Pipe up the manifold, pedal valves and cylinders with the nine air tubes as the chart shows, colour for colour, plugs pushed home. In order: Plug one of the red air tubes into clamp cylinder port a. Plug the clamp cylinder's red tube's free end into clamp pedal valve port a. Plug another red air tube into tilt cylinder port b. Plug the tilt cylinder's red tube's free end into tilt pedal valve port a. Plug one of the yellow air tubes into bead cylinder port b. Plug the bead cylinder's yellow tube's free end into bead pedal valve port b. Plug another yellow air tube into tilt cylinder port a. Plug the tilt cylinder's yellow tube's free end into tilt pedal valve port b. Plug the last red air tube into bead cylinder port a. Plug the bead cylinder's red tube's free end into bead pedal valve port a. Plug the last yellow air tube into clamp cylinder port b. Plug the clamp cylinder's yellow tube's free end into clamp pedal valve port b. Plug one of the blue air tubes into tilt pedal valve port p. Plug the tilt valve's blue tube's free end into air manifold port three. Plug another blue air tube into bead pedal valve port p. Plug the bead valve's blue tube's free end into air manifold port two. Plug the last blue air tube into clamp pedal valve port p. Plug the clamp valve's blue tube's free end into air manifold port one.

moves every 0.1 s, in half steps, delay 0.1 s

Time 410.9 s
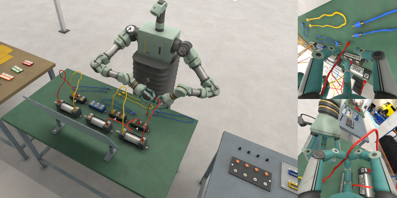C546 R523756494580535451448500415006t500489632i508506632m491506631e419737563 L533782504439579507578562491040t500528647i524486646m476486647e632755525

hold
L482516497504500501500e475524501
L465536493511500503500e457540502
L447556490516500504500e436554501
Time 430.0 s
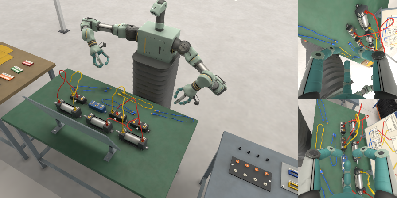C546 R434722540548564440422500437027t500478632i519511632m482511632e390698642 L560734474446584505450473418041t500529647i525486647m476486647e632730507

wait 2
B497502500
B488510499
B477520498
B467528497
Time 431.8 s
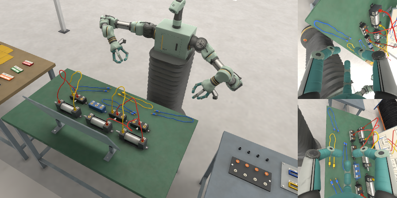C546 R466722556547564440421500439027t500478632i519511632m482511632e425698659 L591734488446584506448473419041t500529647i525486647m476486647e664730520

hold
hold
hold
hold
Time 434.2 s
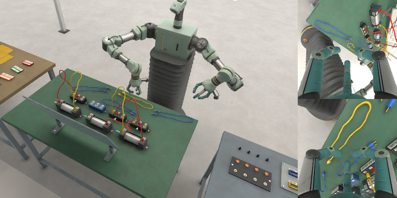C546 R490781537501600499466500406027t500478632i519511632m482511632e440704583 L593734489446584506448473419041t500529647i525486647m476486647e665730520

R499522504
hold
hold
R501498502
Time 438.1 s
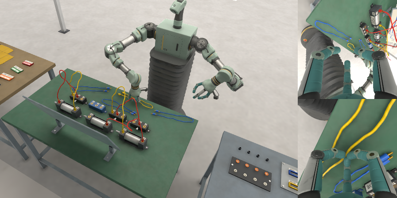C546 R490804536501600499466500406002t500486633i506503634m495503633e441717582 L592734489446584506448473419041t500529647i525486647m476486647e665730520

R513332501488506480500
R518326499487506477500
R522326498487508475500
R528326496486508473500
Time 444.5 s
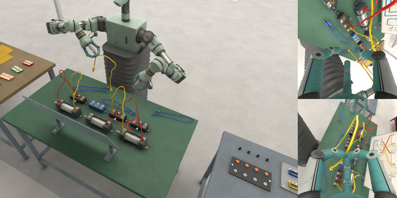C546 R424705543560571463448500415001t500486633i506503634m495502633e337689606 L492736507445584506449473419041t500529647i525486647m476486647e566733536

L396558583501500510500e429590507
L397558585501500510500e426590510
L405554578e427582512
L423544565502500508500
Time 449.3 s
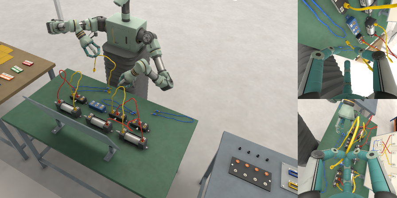C546 R424705543560571463448500415001t500486633i506503634m495502633e337689606 L465752528439579507451469418041t500529647i525486647m476486647e548755539

hold
hold
hold
hold
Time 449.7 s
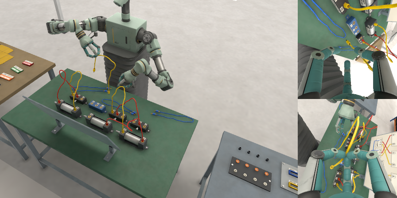C546 R424705543560571463448500415001t500486633i506503634m495502633e337689606 L465752528439579507451469418041t500529647i525486647m476486647e548755539

hold
hold
hold
hold
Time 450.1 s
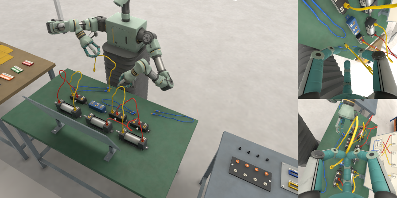C546 R424705543560571463448500415001t500486633i506503634m495502633e337689606 L465752528439579507451469418041t500529647i525486647m476486647e548755539

hold
hold
hold
hold
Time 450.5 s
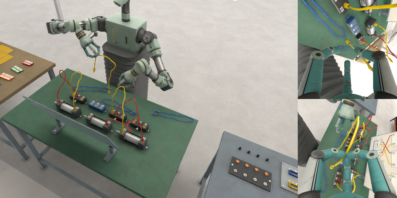C546 R424705543560571463448500415001t500486633i506503634m495502633e337689606 L465752528439579507451469418041t500529647i525486647m476486647e548755539

hold
hold
hold
hold
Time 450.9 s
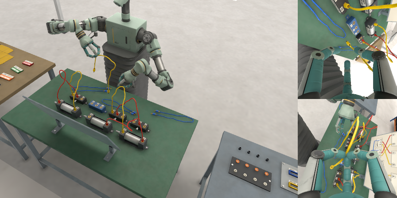C546 R424705543560571463448500415001t500486633i506503634m495502633e337689606 L465752528439579507451469418041t500529647i525486647m476486647e548755539

hold
hold
hold
hold
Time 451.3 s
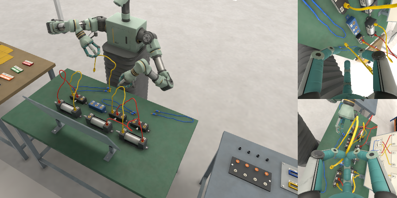C546 R424705543560571463448500415001t500486633i506503634m495502633e337689606 L465752528439579507451469418041t500529647i525486647m476486647e548755539

hold
hold
hold
hold
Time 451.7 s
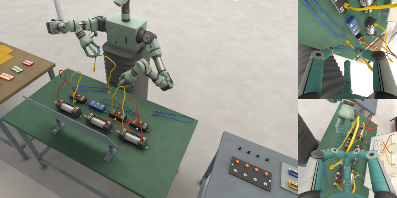C546 R424705543560571463448500415001t500486633i506503634m495502633e337689606 L465752528439579507451469418041t500529647i525486647m476486647e548755539

hold
hold
hold
hold
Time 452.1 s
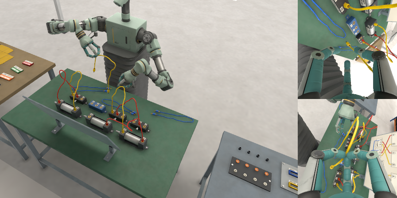C546 R424705543560571463448500415001t500486633i506503634m495502633e337689606 L465752528439579507451469418041t500529647i525486647m476486647e548755539

hold
hold
hold
hold
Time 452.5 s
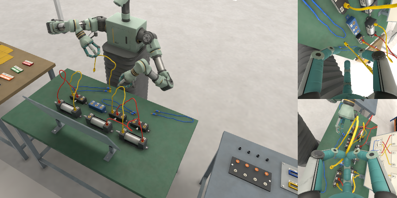C546 R424705543560571463448500415001t500486633i506503634m495502633e337689606 L465752528439579507451469418041t500529647i525486647m476486647e548755539

hold
hold
hold
hold
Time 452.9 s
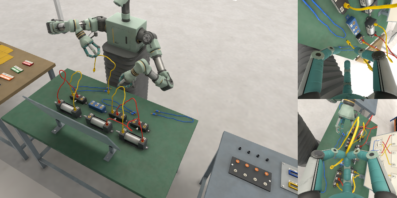C546 R424705543560571463448500415001t500486633i506503634m495502633e337689606 L465752528439579507451469418041t500529647i525486647m476486647e548755539

R501522502 L497520505
R502550499 L492548508
R503580497 L487582512e471578562
R503596495 L483604515e461594583
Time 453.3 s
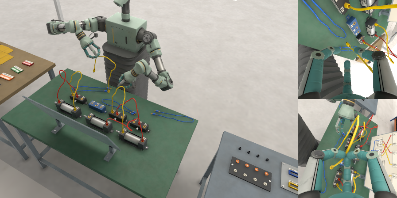C546 R424708543560571463448500415001t500486633i506503634m495502633e337691606 L465755528439579507451469418041t500529647i525486647m476486647e548758541

R503592497 L482614517e454600598
R502578499 L482610517e453590600
R502560501 L485594514
R502546501 L489572513
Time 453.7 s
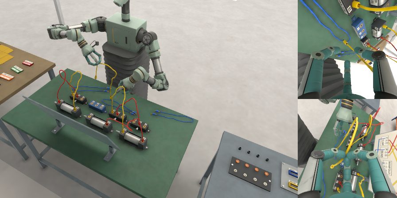C546 R425721542560571464448500415001t500486633i506503634m495502633e337699606 L462770529439579507451469418041t500529647i525486647m476486647e542772555

R501538502 L494544508
R501534502
R501522502
L501500502
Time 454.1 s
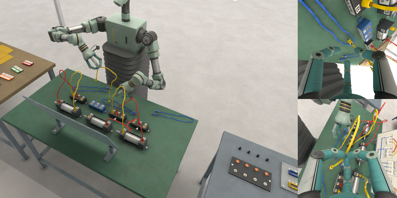C546 R425730542560571463448500415001t500486633i506503634m495502633e336704607 L460781531439579507451469418041t500529647i525486647m476486647e538779564

hold
hold
hold
hold
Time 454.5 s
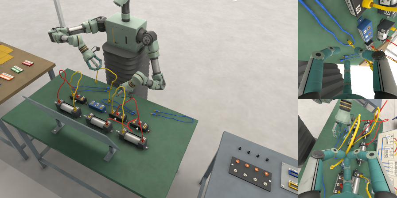C546 R425732542560571463448500415001t500486633i506503634m495502633e336705607 L460782531439579507451469418041t500529647i525486647m476486647e537779564

hold
hold
hold
hold
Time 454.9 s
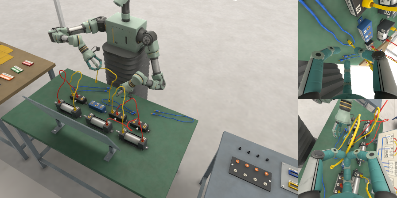C546 R425732542560571463448500415001t500486633i506503634m495502633e336705607 L460782531439579507451469418041t500529647i525486647m476486647e537779564

hold
hold
hold
hold
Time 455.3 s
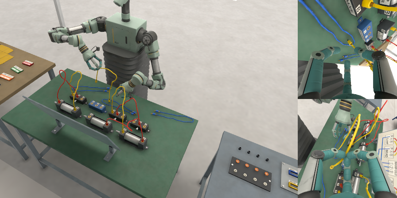C546 R425732542560571463448500415001t500486633i506503634m495502633e336705607 L460782531439579507451469418041t500529647i525486647m476486647e537779564

L489506499498512501500
L479518498496528501500
L461532494495546504500e447506481
L450542493493560506500e432504477
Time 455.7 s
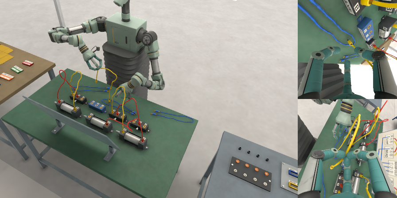C546 R425731542560571463448500415001t500486633i506503634m495502633e336705607 L459783531439579510447469421041t500529647i525486647m476486647e536779563

L442550493494566510500e419504479
L441552498494564510500e417504484
L442558508496548509500
L447560517498530507500
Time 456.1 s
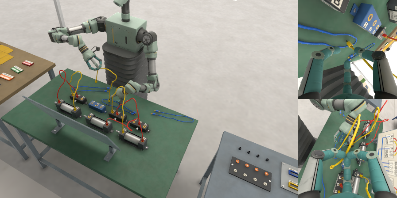C546 R425732542560571463448500415001t500486633i506503634m495502633e336705607 L450792530443577529424464447041t500529647i525486647m476486647e525780560

L453558524
L461548523498506501500
L476532517
hold
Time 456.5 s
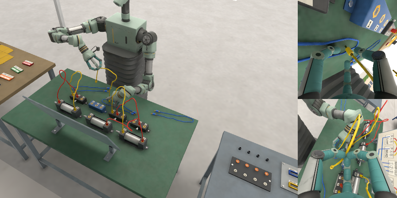C546 R425732542560571463448500415001t500486633i506503634m495502633e336705607 L443800533444576534420462454041t500529647i525486647m476486647e515783564

R502498501
L499500502
hold
hold
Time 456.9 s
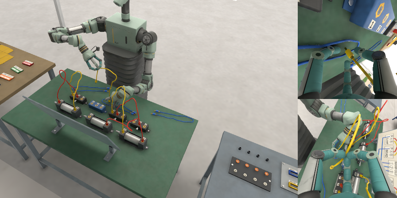C546 R425732542560571463448500415001t500486633i506503634m495502633e336705607 L441802533445576534420462455041t500529647i525486647m476486647e512783566

hold
hold
hold
hold
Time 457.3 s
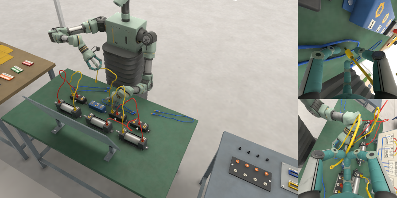C546 R425732542560571463448500415001t500486633i506503634m495502633e336705607 L441802534445576534420462455041t500529647i525486647m476486647e512783566

hold
hold
hold
L501500502t500496500i496502500m504503500
L497500503t500495500i495503500m505503500
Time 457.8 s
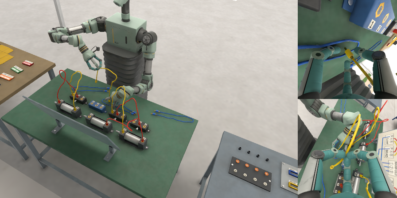C546 R425732542560571463448500415001t500486633i506503634m495502633e336705607 L441802534445576534420462455041t500529647i525486647m476486647e512783566

Lt500495500i495503500m505503500
Lt500495500i495503500m505503500
Lt500495500i495503500m505503500
Lt500495500i495503500m505503500
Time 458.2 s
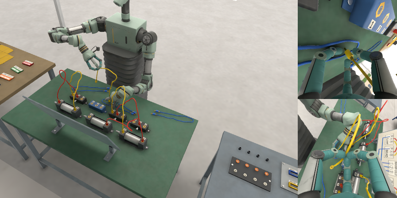C546 R425732542560571463448500415001t500486633i506503634m495502633e336705607 L440802534445576534420462454030t500523647i520488647m480489647e512784567

Lt500495500i495503500m505503500
Lt500495500i495503500m505503500
Lt500495500i495503499m506503499
Lt500500499i494503499m501501499
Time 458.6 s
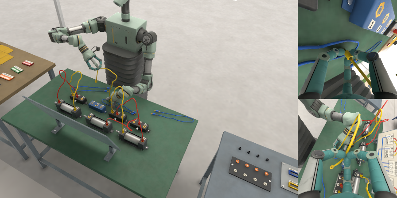C546 R425732542560571463448500415001t500486633i506503634m495502633e336705607 L440802534445576534420462454017t500517647i514492647m486492647e512784567

Lt500494497i492504496m509505495
Lt500483491i480511487m521513486
Lt500474485i472516477m532519475
Lt500472482i470518474m533520471
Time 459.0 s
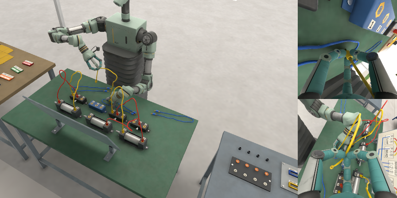C546 R425732542560571463448500415001t500486633i506503634m495502633e336705607 L440802534445576534420462454011t500515646i510494646m488493647e512784567

hold
Lt500474483i471517475m532521472
Lm532522472
hold
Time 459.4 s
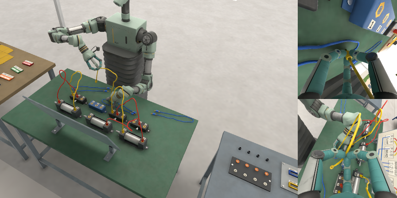C546 R425732542560571463448500415001t500486633i506503634m495502633e336705607 L440802534445576534420462454009t500514646i509495645m489492646e512784567

hold
hold
hold
Lm531523472
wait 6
Lm531524471
hold
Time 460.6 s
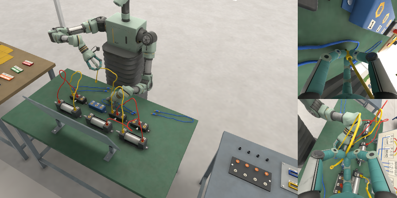C546 R425732542560571463448500415001t500486633i506503634m495502633e336705607 L440802534445576534420462454009t500514646i509495645m489492646e512784567

R501498502
R485504506494506493500 L504482499500494494500
R464512512487514485500 L506460498498484484500e514484467
R439522519479524475500 L509428495496470472500e529466434
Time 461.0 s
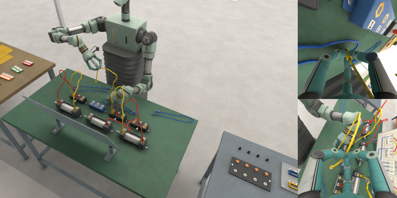C546 R424732542561569462447500415001t500486633i506503634m495502633e336705608 L441802534445577533420463453009t500514646i509495645m489493646e512783566

R420528526473530468500 L511402495494458462500e538442396
R409532531468532465500 L504386476492450457500e529410359
R409532529467532463500 L491382453490446455500i472516476m531525471e505380339
R420528526471528469500 L469400419492452463500e467380358
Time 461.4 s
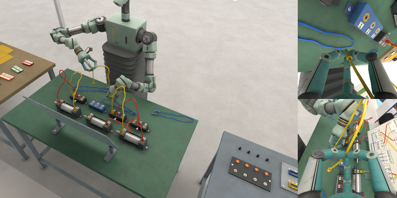C546 R411736545564552443434498425002t500486633i506503634m495502633e330717627 L442787531456588519426476438009t500514646i509495645m489493646e518776553

R435524520478522473500 L449428390493462475500e439388386
R458516514484514481500 L433458371
R477508506491508490500 L422476362498488494500
L417488359
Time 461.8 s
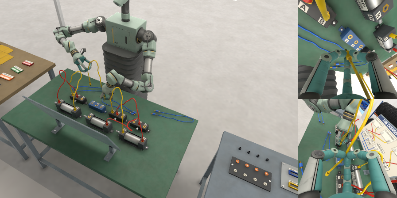C546 R401740548563535431426500433002t500486633i506503634m495502633e328724647 L434777513467594509436484425009t500514646i509495645m489493646e511759533

R501498502 L417494359
L421498370
L427502385t499474483i473516477m530525471
L441514421
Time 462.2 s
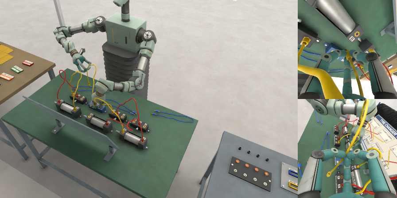C546 R400740548563534430425500434002t500486633i506503634m495502633e328724650 L421776491467594509437485423009t500514646i509495645m489493646e492749529

L455526456
L473528485496502501500
hold
hold
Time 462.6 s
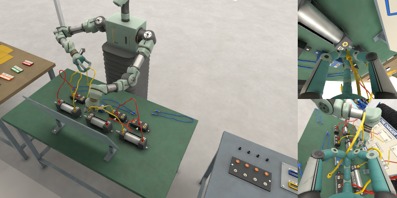C546 R400740548563534430425500434002t500486633i506503634m495502633e328724650 L413779483467594509437485424009t500514646i509495645m488493646e480740528

Lt499474483i473515478
hold
hold
hold
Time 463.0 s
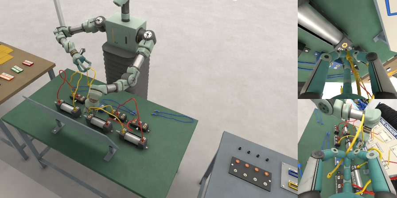C546 R400740548563534430425500433002t500486633i506503634m495502633e328724650 L413780483467594508437484424009t500514646i509495645m488493646e480741528

hold
R506498500 Lt499474483i474515479
R508498500 L505494503
hold
hold
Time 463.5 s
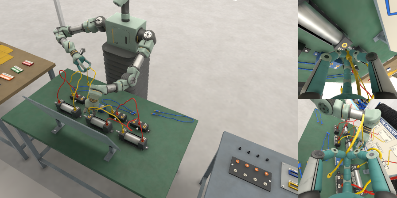C546 R400740548563534430425500434002t500486633i506503634m495502633e328724649 L413780483467594508437484424009t500514646i509495645m488493646e480741528

R506496500 L505496503
hold
hold
Lt499474483i475515480m530525470
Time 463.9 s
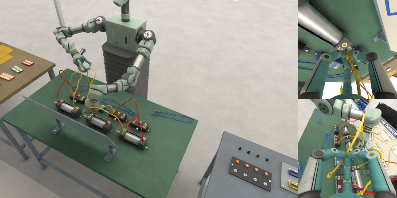C546 R401740547563534430425500433002t500486633i506503634m495502633e328724649 L413780483467594508437484424009t500514646i509495645m488493646e480741528

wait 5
Lt499473483i476515481
Lt499473483
Lt499473483m530526470
Lt499473483
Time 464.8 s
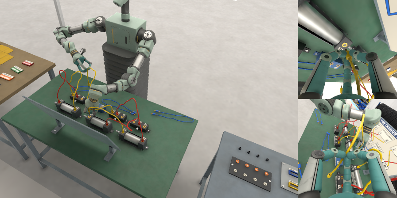C546 R401740547563534430425500433002t500486633i506503634m495502633e328724649 L413780483467594508437484424009t500514646i509495645m488493646e480741528

Lt499473483
Lt499473483
L503498503t499473483
L501510502t499473483
L500526500t499473483i477515482
L500530500t499473483
L501528502t499473483
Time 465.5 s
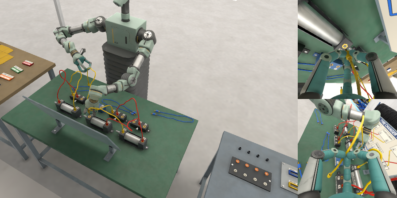C546 R401740547563534430425500433002t500486633i506503634m495502633e328724649 L413782483467594508437484424009t500514646i509495645m488493646e480741529

L502520501t499473483
L503516503t499473483
L503512503t498473483
L503510503t498473483
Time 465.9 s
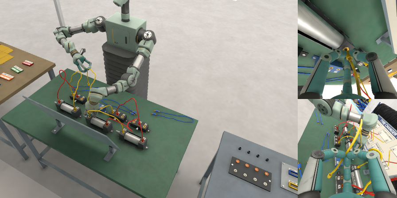C546 R401740547563534430425500433002t500486633i506503634m495502633e328724649 L412786483467594508437484424009t500514646i509495645m488493646e479742529

Lt498473483i478514483
Lt498473483
L505504503t498473483
Lt498473482
